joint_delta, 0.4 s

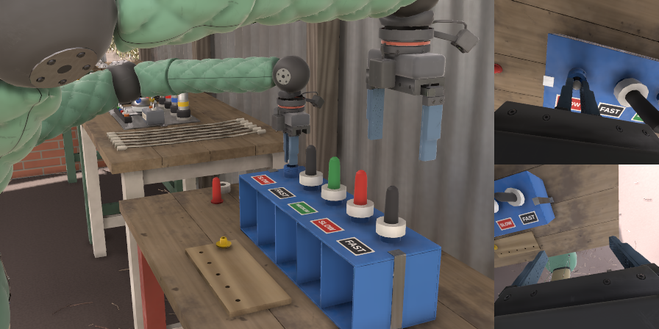R joints -23 133 32 95 129 -88 25, 721 -439 399, 0 0 -100, 0 -100 0, 110. L joints 103 38 -93 90 100 -95 53, 849 169 195, 0 0 -100, 0 -100 0, 14. Torso joints 472. Base. Camera 237 -1101 611, 35 89 -29, 93 -37 -2

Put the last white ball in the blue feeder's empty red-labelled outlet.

L498503497503499508500520 B500500500
